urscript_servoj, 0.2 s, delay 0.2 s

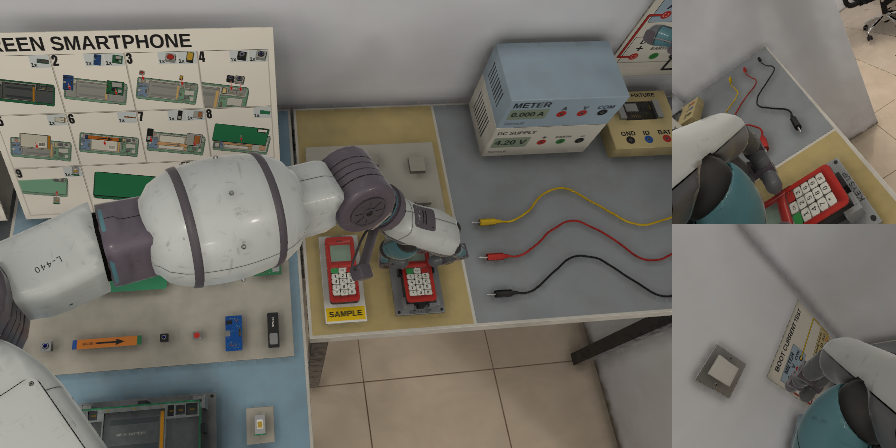R joints 31 110 36 138 -117 84 -8, 634 -364 422, 91 25 -34, 16 -95 -27, 119, tips 21 -14 152, 30 130 154, 6 130 155. L joints 134 34 -103 116 107 -44 -24, 572 -94 31, 0 -2 -100, 14 99 -2, 17, tips 24 -32 133, 25 -85 135, 9 -54 92. Torso joints 288. Camera 296 160 861, 40 -15 -90, -23 -97 6
servoj([0.5483, 1.9192, 0.6302, 2.4030, -2.0406, 1.4631, -0.1330]) # right
rq_move(0) # right
set_thumb([0.021, -0.014, 0.152]) # right
set_index([0.030, 0.130, 0.154]) # right
set_middle([0.006, 0.130, 0.155]) # right
servoj([2.3403, 0.5867, -1.7910, 2.0313, 1.8708, -0.7607, -0.4120]) # left
rq_move(218) # left
set_thumb([0.024, -0.032, 0.133]) # left
set_index([0.025, -0.085, 0.135]) # left
set_middle([0.009, -0.054, 0.092]) # left
set_torso([0.288])

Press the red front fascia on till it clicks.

servoj([2.3363, 0.5839, -1.7893, 2.0217, 1.8769, -0.7667, -0.4171]) # left
rq_move(222) # left
set_index([0.026, -0.081, 0.135]) # left
